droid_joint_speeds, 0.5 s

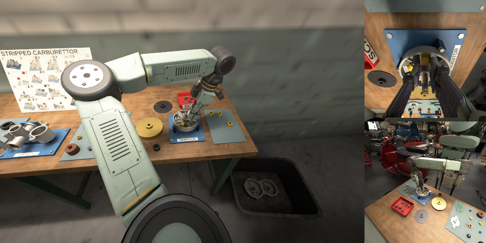R joints -36 113 85 108 72 105 18, 653 -89 80, 0 33 -95, -100 0 0, 19. Torso joints 553. Base. Head -5 46. Camera 236 -7 483, 69 -6 -72, -9 -100 0

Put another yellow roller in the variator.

[0.10, 0.15, -0.16, -0.25, -0.22, 0.14, -0.06, 0.85, 0.000, 0.000, 0.000, 0.000, 0.00, 0.00]
